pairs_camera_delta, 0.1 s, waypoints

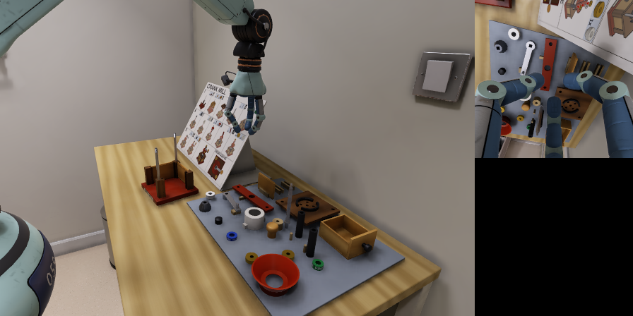R 23 -83 771, -5 92 39, 97 -5 23, 26, tips 0 -21 147, 18 10 147, -18 11 147. Base. Camera 428, 3 -92 -39

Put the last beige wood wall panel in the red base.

position x=+50 y=+16 z=-2 rotation rx=+0.5 ry=-11.6 rz=-5.6 grip=+1 thumb thumb_x=+0 thumb_y=-1 thumb_z=+0 index index_x=+0 index_y=+0 index_z=+0 middle middle_x=-1 middle_y=+0 middle_z=+0 | base forward=+0 left=+0 turn_left=+0.0
